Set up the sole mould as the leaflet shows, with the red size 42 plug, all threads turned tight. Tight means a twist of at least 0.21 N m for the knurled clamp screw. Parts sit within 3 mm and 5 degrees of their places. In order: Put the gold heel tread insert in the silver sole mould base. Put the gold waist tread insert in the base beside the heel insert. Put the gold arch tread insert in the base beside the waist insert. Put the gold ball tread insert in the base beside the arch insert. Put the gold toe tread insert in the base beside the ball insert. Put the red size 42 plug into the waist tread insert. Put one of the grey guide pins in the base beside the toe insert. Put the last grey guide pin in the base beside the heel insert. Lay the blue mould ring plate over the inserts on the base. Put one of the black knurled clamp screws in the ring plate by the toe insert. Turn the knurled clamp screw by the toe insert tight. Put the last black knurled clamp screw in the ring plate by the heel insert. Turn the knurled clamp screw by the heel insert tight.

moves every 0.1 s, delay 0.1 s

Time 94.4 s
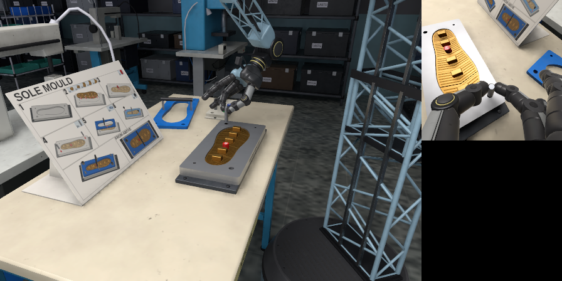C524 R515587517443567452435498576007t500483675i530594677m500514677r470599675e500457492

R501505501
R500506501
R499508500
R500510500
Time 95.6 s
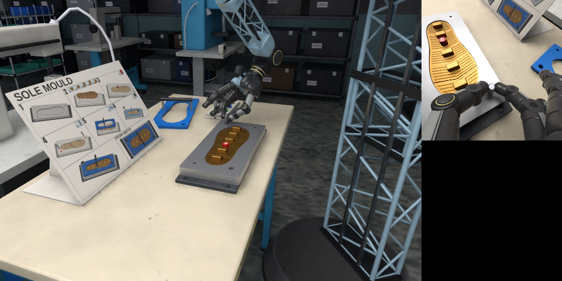C524 R515594518443567453435498576007t500483675i530594677m500514677r470599675e502463493

Rt500507497m500488495
Rt500501500m500499500
Rt500499500m500501500
hold
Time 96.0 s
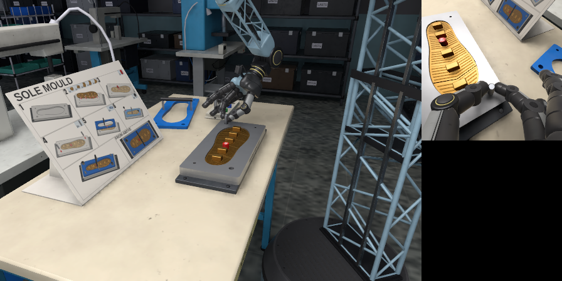C524 R515594518443567453435498576009t500482675i530594677m500515678r470599675e502462493

Rt500499499m500500499
Rm500500499
Rt500495500i500502499m500505500r500502499
Rt500493501i500516491m500508500r500513492
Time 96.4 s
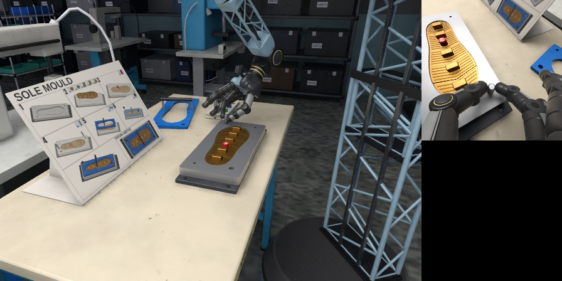C524 R515594518443567453435498576014t500480675i530594677m500517678r470599675e502462493

Ri500517491m500506500r500519488
Rt500497500i500516490r500518487
Rt500500501i500516489r500511491
Rt500501500i500513490r500508493
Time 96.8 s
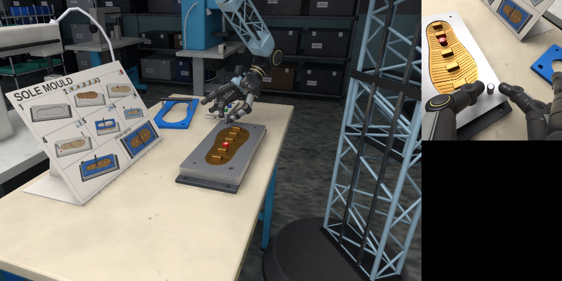C524 R515594518443567453435498576025t500475676i530615665m500523678r470619662e502462493

hold
R500499500i500503497
R500492500i500504496
R500481500r500501499
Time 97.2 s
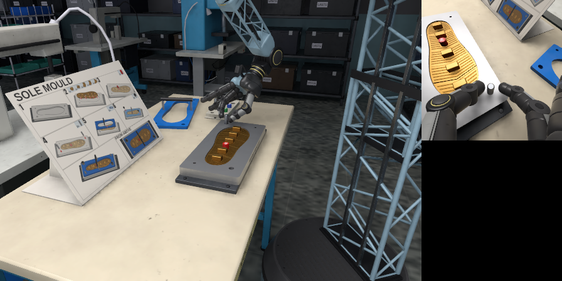C524 R515593518443567453435498576024t500475676i530621660m500523678r470624658e502462493

R499474507505507499500
R496473518513520498500i500505496e488458492
R495478527518530499500e489458490
R495486529518533502500i500503497e491464507
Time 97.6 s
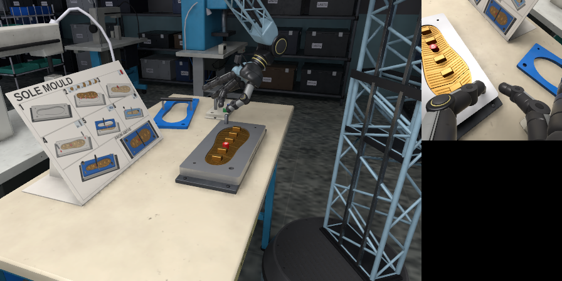C524 R514584523437572470448490585024t500475676i530624658m500523678r470624657e499452492

R496493530516533504500e493470535
R494497539509535506500e497478560
R493499549499538508500e501485569
R491501554489536507500e504486562
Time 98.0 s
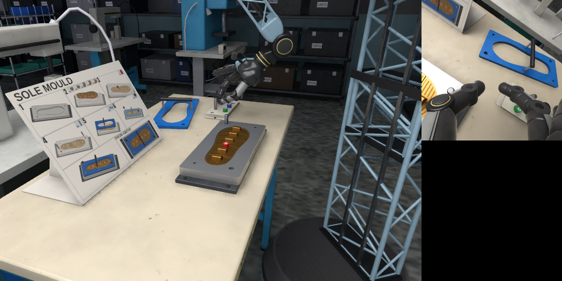C524 R512581537429569514493473596024t500475676i530625656m500523678r470625657e496440503

R490502552482533504500e507477562
R489505551482531504500e510475563
R490510551488534505500e513484557
R492516544495530505500e511499538
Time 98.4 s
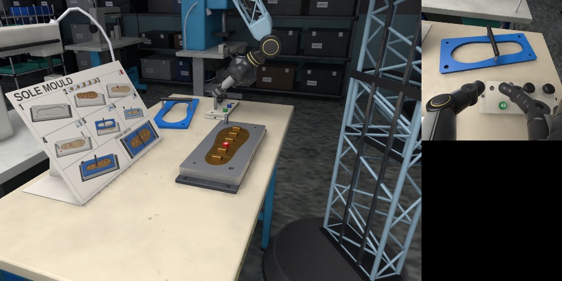C524 R507584562437569535545497589024t500475676i530625656m500523678r470625657e500432534

R494518527500522504500
R497516513502512503500
R499508504
hold
